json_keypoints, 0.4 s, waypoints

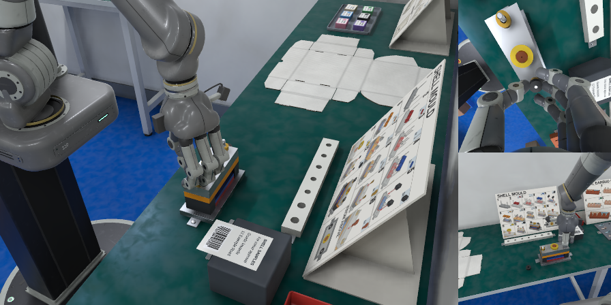R 479 11 114, 7 -3 -100, 92 -39 8, 21, tips 0 -21 175, 30 10 175, 0 24 179, -30 10 175. Camera 870 -525 670, -40 68 -61, 88 47 -5
{"arm": {"points": [471.0, 15.0, 233.6, 460.3, 19.4, 112.4, 498.2, 3.4, 115.5], "thumb": [0.0, -20.7, 175.4], "index": [30.3, 10.4, 174.7], "middle": [0.0, 23.9, 178.5], "ring": [-30.3, 9.9, 174.8]}}

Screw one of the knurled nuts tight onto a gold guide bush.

{"arm": {"points": [478.6, 19.6, 233.7, 477.0, 21.9, 113.1, 487.1, -1.2, 115.2], "thumb": [0.0, -4.9, 168.5], "index": [30.3, 11.3, 174.7], "middle": [0.0, 6.8, 172.6], "ring": [-30.3, 10.8, 174.8]}}
